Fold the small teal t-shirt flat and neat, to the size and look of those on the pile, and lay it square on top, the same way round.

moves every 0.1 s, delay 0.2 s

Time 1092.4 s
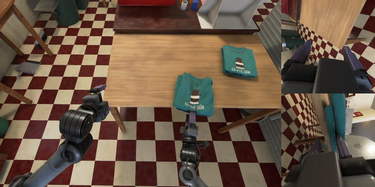C562 R570671312522505597501400504047e594643187 L463628314512569572512571430093e401640229 E505562

L511500503500502501500
L516500505500503501500
R500500500 L519500506500503501496
L524500506500504501500
L528500508499505501492
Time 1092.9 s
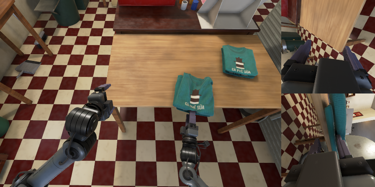C562 R570671312522505597501400505046e594643187 L470628316514569571509571430093e404640233 E505562

L533500509499507501500
L536501509500507502496
L540502509500508503500
L542501511500509503495
L544501511499509502500
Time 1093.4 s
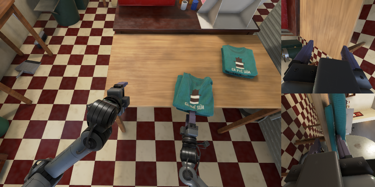C562 R570671312523505597501400505046e594643187 L489628321520570569497570429081e417641243 E505562

L543502511499509502496
L541502510500510502500
L540502509500510503495
L539503508499510503500
L537503508499509502495
